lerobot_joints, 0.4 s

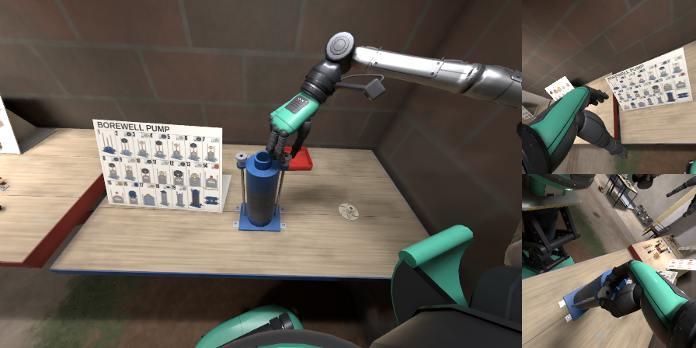R joints 123 68 -112 107 135 -75 -69, 410 -209 1036, -1 0 -100, -20 98 0, 19, tips 17 29 124, 23 63 125, 5 63 125, -10 42 56, -22 41 51. L joints 92 62 -40 120 79 -109 47, 426 246 1210, 0 0 -100, -100 0 0, 96, tips 15 12 123, 21 -106 124, 4 -106 125, -13 -107 122, -28 -104 102. Torso joints 254. Base. Head -20 40. Camera 129 -30 1308, 64 -26 -72, -34 -94 4
{"right_j1.pos": 123.1, "right_j2.pos": 68.3, "right_j3.pos": -111.6, "right_j4.pos": 107.0, "right_j5.pos": 134.6, "right_j6.pos": -75.5, "right_j7.pos": -68.9, "right_grip.pos": 20, "right_thumb_x.pos": 16.5, "right_thumb_y.pos": 29.3, "right_thumb_z.pos": 124.5, "right_index_x.pos": 23.3, "right_index_y.pos": 63.2, "right_index_z.pos": 124.7, "right_middle_x.pos": 5.2, "right_middle_y.pos": 62.8, "right_middle_z.pos": 124.8, "right_ring_x.pos": -10.4, "right_ring_y.pos": 42.0, "right_ring_z.pos": 56.2, "right_little_x.pos": -21.8, "right_little_y.pos": 40.9, "right_little_z.pos": 51.3, "left_j1.pos": 91.8, "left_j2.pos": 62.4, "left_j3.pos": -39.6, "left_j4.pos": 119.8, "left_j5.pos": 79.4, "left_j6.pos": -109.0, "left_j7.pos": 47.3, "left_grip.pos": 100, "left_thumb_x.pos": 15.1, "left_thumb_y.pos": 12.0, "left_thumb_z.pos": 123.1, "left_index_x.pos": 21.1, "left_index_y.pos": -105.7, "left_index_z.pos": 124.2, "left_middle_x.pos": 4.0, "left_middle_y.pos": -106.2, "left_middle_z.pos": 125.3, "left_ring_x.pos": -12.5, "left_ring_y.pos": -106.9, "left_ring_z.pos": 121.5, "left_little_x.pos": -28.1, "left_little_y.pos": -104.4, "left_little_z.pos": 102.2, "t1.pos": 254.4, "forward.pos": 0.0, "left.pos": 0.0, "turn_left.pos": 0.0, "pan.pos": -20.0, "tilt.pos": 40.1}

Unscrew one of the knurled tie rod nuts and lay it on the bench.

{"right_j1.pos": 117.8, "right_j2.pos": 49.1, "right_j3.pos": -109.1, "right_j4.pos": 91.8, "right_j5.pos": 137.4, "right_j6.pos": -103.7, "right_j7.pos": -113.0, "right_grip.pos": 4, "right_thumb_x.pos": 16.8, "right_thumb_y.pos": 58.5, "right_thumb_z.pos": 113.4, "right_index_x.pos": 21.9, "right_index_y.pos": 51.4, "right_index_z.pos": 120.7, "right_middle_x.pos": 6.0, "right_middle_y.pos": 51.8, "right_middle_z.pos": 119.6, "right_ring_x.pos": -10.6, "right_ring_y.pos": 42.2, "right_ring_z.pos": 56.0, "right_little_x.pos": -21.8, "right_little_y.pos": 41.9, "right_little_z.pos": 51.3, "left_j1.pos": 91.5, "left_j2.pos": 62.7, "left_j3.pos": -39.5, "left_j4.pos": 120.0, "left_j5.pos": 79.5, "left_j6.pos": -108.8, "left_j7.pos": 47.3, "left_grip.pos": 100, "left_thumb_x.pos": 15.1, "left_thumb_y.pos": 12.0, "left_thumb_z.pos": 123.1, "left_index_x.pos": 21.1, "left_index_y.pos": -105.7, "left_index_z.pos": 124.2, "left_middle_x.pos": 4.0, "left_middle_y.pos": -106.2, "left_middle_z.pos": 125.3, "left_ring_x.pos": -12.5, "left_ring_y.pos": -106.9, "left_ring_z.pos": 121.5, "left_little_x.pos": -28.1, "left_little_y.pos": -104.4, "left_little_z.pos": 102.2, "t1.pos": 255.6, "forward.pos": 0.1, "left.pos": 0.0, "turn_left.pos": 0.0, "pan.pos": -20.0, "tilt.pos": 40.1}
